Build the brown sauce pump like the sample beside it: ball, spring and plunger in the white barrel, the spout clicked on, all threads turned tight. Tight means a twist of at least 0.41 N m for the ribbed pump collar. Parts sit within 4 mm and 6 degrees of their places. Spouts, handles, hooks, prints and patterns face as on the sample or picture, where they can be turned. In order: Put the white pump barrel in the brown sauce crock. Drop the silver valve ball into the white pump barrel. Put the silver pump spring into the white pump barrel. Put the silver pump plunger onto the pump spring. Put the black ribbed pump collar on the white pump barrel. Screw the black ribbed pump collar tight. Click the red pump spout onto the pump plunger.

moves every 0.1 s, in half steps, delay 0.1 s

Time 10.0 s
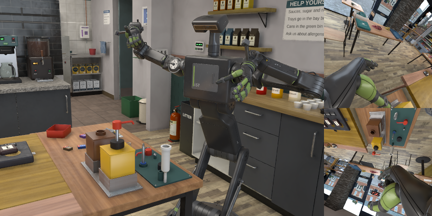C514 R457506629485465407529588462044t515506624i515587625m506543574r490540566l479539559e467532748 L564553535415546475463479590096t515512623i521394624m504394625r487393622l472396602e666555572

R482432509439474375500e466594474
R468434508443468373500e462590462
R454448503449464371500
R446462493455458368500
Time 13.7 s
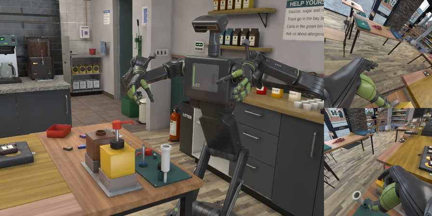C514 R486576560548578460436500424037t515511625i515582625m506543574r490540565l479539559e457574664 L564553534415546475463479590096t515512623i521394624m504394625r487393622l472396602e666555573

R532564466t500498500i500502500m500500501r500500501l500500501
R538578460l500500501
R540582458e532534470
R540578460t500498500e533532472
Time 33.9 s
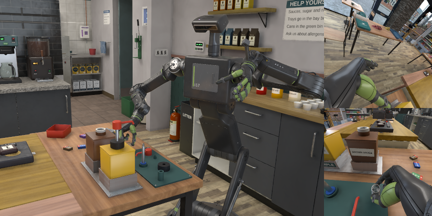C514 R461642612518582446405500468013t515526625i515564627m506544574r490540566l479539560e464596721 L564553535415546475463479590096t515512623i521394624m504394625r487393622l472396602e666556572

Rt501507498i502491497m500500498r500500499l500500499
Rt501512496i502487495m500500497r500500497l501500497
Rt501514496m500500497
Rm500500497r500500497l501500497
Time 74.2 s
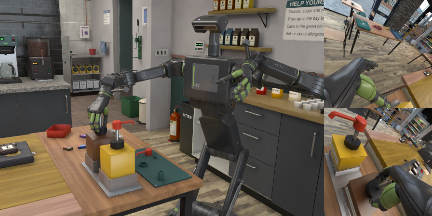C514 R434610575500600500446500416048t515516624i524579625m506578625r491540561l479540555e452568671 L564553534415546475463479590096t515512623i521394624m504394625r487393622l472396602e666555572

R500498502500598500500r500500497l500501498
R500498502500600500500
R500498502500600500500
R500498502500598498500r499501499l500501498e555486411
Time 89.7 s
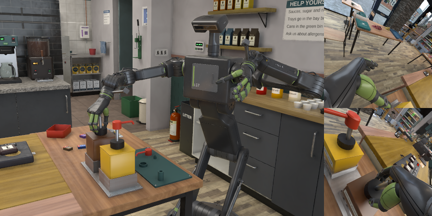C514 R433611575500600500447500415048t515514624i524577626m506576625r490543556l478541551e451565673 L564553535415546475463479590096t515512623i521394624m504394625r487393622l472396602e666555573

hold
hold
R502496504500534500500
R502496504500564500500
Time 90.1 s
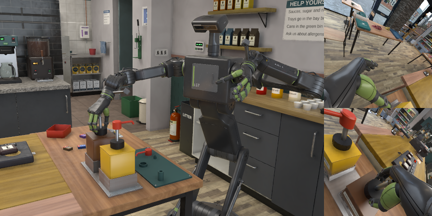C514 R433611575500600500442500419048t516514624i524577626m506576625r490543556l478541551e451565672 L564553535415546475463479590096t515512623i521394624m504394625r487393622l472396602e666555573

R502496502500546500500
R502496502500516500500
hold
hold
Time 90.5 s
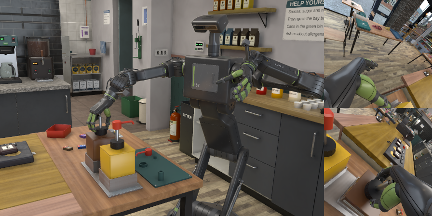C514 R433611575500600499422500437048t513514624i524577626m507576625r490543556l478541551e453565668 L564553534415546475463479590096t515512623i521394624m504394625r487393622l472396602e666555573

R500496504500524500500
R502496504500544498500t508538489m499480493l500501500
R500496504500534500500
R500496504
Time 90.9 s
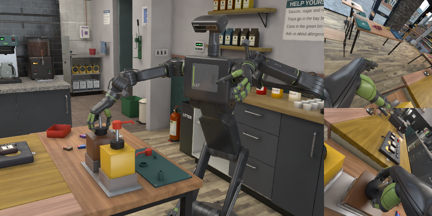C514 R433611574500600499412500452047t509514624i525576626m507577626r490543556l478542551e454565665 L564553534415546475463479590096t515512623i521394624m504394625r487393622l472396602e666555573

Rt514538489i497480495m498479493
hold
R500496504500506498500t516538489
R500496504500518498500
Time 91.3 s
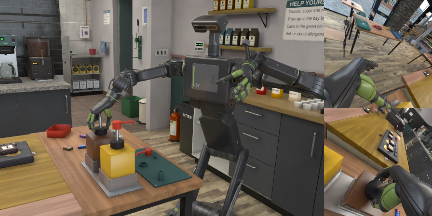C514 R433611575500600499411499454047t509514624i526576626m506577625r490543556l478542551e455565664 L564553534415546475463479590096t515512623i521394624m504394625r487393622l472396602e666555573

R500496504500528500500
R500496504502522500500t517539489
hold
hold
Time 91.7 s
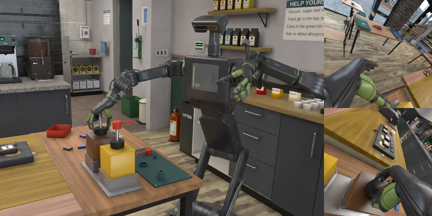C514 R433611575500600500406500466047t512514624i526576626m506576625r490543556l478542551e456565661 L564553534415546475463479590096t515512623i521394624m504394625r487393622l472396602e666555573

Rt511530493i496484496m500485495
R502496502t504511499i499495499m500495499
Rt500499500i500501500m500501500
Rt500497500i501503500m500503500
Rt501495500i500505500m500504500
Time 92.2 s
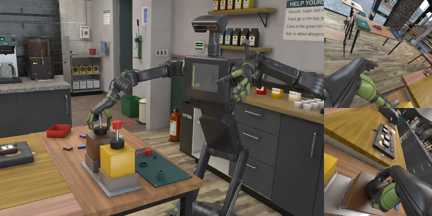C514 R433610575500600500406500466051t512512624i526578626m506578626r490543556l478542551e456565661 L564553534415546475463479590096t515512623i521394624m504394625r487393622l472396602e666555573

Rt503492500i499509500m500509500r500498504l501498504
Rt502496500i498506500l500499503
Rt502500500i499502500m500502500r500498506l501498505
R498498504t501506500i499495500m500495500r500499507l501499506
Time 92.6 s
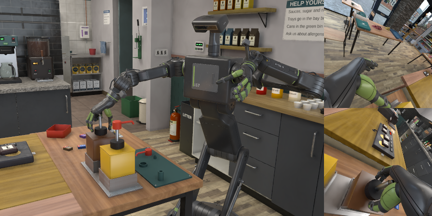C514 R434610575500600500406500467066t514506624i524586626m506587626r490541559l478540554e457565661 L564553534415546475463479590096t515512623i521394624m504394625r487393622l472396602e666555573

R500486504t501506500
R500468504t500505500i500496500m500496500
R500442502t500509500i499496500m500496499
R500420504t500502500i500499500m500499500
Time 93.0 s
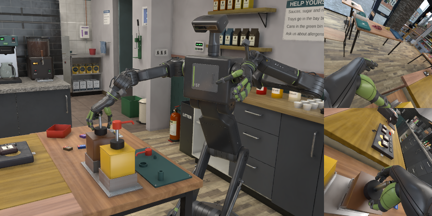C514 R433606575500600500406500467054t515512624i524581626m506581626r490540566l479539559e456562660 L564553534415546475463479590096t515512623i521394624m504394625r487393622l472396602e666555573

R504416506498498500500
R511426509500492500500
R527442523500476500500e484474529
R550452537500458500500
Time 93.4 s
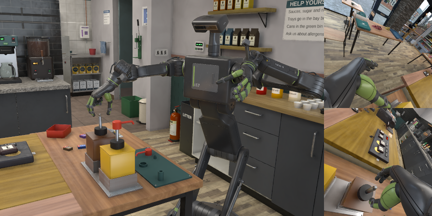C514 R435591575500600500406500465051t515514624i524580626m506580626r490541566l479539559e455557661 L564553534414546475463479590096t515512623i521394624m504394625r487393622l472396602e666555573

R567458552500442500500
R577458556500434500500
R577472556500430500500
R573492552500428500500
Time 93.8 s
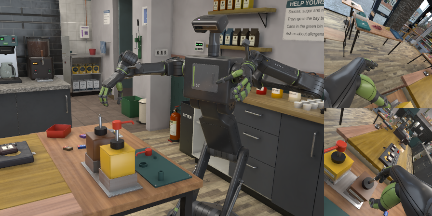C514 R450580586499600500432499426051t515514624i524580626m506580626r490541566l479539559e448555678 L564553535414546475463479590096t515512623i521394624m504394625r487393622l472396602e666556572

R567518546500428500500
R558540541500428500500e493524556
R550566535502428498500e497532552
R546584532502430498500e500536544
